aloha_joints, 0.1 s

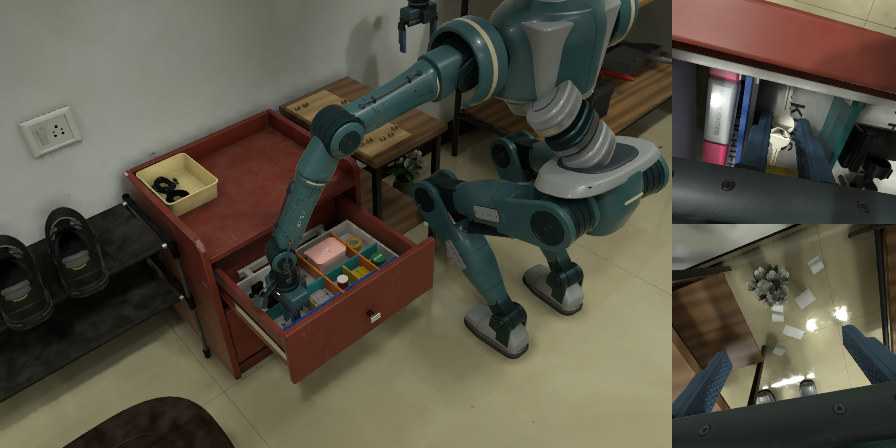R joints 91 15 -99 53 -84 85 -143, 604 -130 597, -1 0 -100, -1 -100 0, 110. L joints 8 86 -91 60 165 -26 19, 84 684 315, 0 0 -100, 100 10 0, 24. Torso joints 52. Base. Camera -805 1071 1386, 66 -40 -64, -56 -83 -7
[0.131, 1.492, -1.590, 1.048, 2.875, -0.458, 0.340, 0.21, 1.597, 0.269, -1.720, 0.919, -1.464, 1.481, -2.493, 1.00, 0.052, 0.000, 0.000, 0.000]

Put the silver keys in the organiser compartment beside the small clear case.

[0.136, 1.494, -1.594, 1.054, 2.874, -0.451, 0.345, 0.00, 1.599, 0.269, -1.719, 0.920, -1.464, 1.482, -2.493, 1.00, 0.052, 0.000, 0.000, 0.000]
